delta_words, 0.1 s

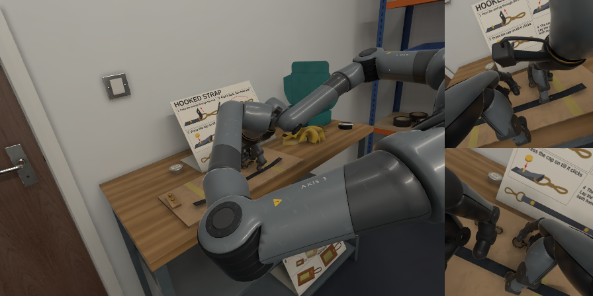R 45 430 812, -10 96 -26, -56 16 81, 43, tips 17 6 120, 27 87 121, 6 44 75, -13 40 67. L 42 368 723, 24 95 19, 70 -3 -71, 27, tips 17 -16 108, 27 -76 108, 6 -44 75, -13 -40 67. Base. Camera 456, -6 39 92, 99 14 0

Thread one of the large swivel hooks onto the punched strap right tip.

R up 8 away 11 tipnear 1 tipleft 3 open 2t500500500i501503500m500500500r500500500 L away 1 open 1t500501500i500500500m500500500r500500500 B500500500
